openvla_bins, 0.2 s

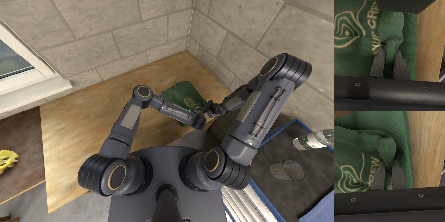R 259 -8 875, -25 4 97, 43 90 7, 8. L 178 32 854, 7 -11 99, 43 90 7, 14. Base. Head -2 61. Camera 1584, 0 -48 -88

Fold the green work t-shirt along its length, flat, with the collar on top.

128 128 128 128 128 128 13 128 128 128 128 128 128 16 128 128 128 128 128
